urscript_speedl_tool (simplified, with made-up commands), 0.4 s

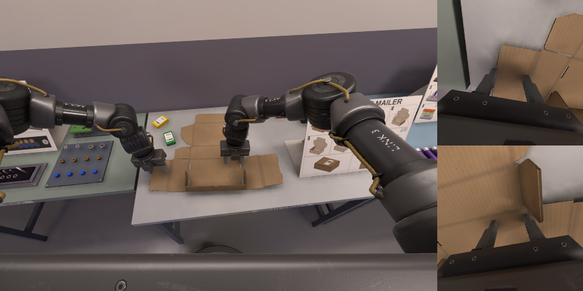R 63 673 402, 0 100 0, 100 0 2, 55. L -247 664 351, 7 100 1, 100 -7 3, 56. Base. Head 0 54. Camera 688, 0 81 58, 100 0 0

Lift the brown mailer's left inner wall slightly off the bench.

right: speedl(in_tool([0.000, 0.000, 0.000, 0.00, 0.00, 0.00]), a=5)
right: rq_move(128)
left: speedl(in_tool([-0.001, -0.013, 0.034, 0.00, 0.00, 0.00]), a=5)
left: rq_move(127)
set_base([0.000, 0.000, -0.002])
set_head([0.00, 0.00])
